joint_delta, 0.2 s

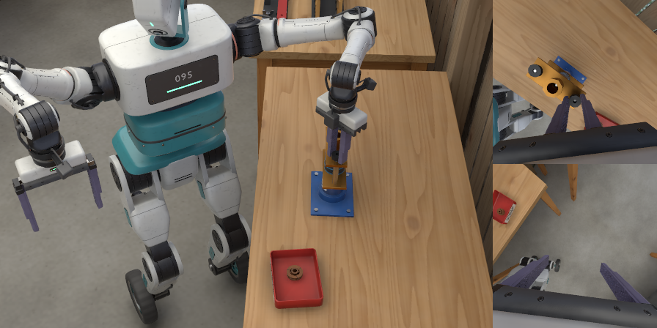R joints -31 138 40 66 127 -104 10, 472 -407 1193, 0 0 -100, 0 -100 0, 128. L joints 111 54 -96 98 -76 100 150, 457 288 1035, 0 0 -100, 97 26 0, 28. Torso joints 345. Camera 1532 -491 2301, -64 31 -70, 45 89 -2

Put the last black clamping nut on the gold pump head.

R499501500499500500500500 L486502512503491501342473
